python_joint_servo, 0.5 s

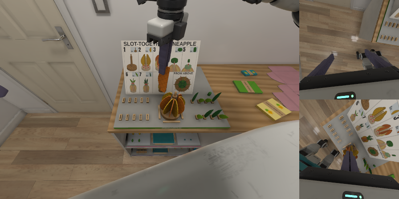R joints 114 40 -94 100 -70 98 28, 443 -174 283, 0 0 -100, 54 -84 0, 2. L joints -27 130 37 94 125 -91 26, 435 357 330, 0 0 -100, 0 -100 0, 128. Torso joints 370. Base. Head -18 52. Camera 141 -23 532, 58 -19 -79, -31 -95 0
right.servo_j([1.983, 0.693, -1.639, 1.739, -1.226, 1.704, 0.492])
right.gripper.move(0.002)
left.servo_j([-0.465, 2.264, 0.643, 1.637, 2.182, -1.585, 0.448])
left.gripper.move(0.128)
torso.move(0.370)
base.move(0.000, 0.000, 0.000)
head.move(-0.313, 0.911)

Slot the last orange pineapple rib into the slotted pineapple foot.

right.servo_j([1.990, 0.831, -1.698, 1.775, -1.257, 1.691, 0.934])
right.gripper.move(0.000)
left.servo_j([-0.465, 2.265, 0.643, 1.636, 2.182, -1.586, 0.448])
